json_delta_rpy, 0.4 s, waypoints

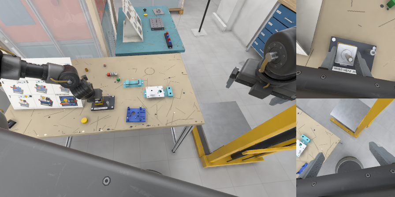R 431 -218 1261, 35 -23 -91, -38 -92 8, 110. L 495 435 916, 39 14 -91, 33 -94 0, 42. Base. Head 14 55. Camera 120 19 1575, 55 14 -82, 25 -97 0

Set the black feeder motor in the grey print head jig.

{"right": {"position": {"x": -0.2, "y": -0.4, "z": 0.0}}, "left": {"position": {"x": -1.2, "y": -0.2, "z": -15.9}, "rotation": {"roll": 0.0, "pitch": -0.1, "yaw": 0.0}, "grip": 0.29}}
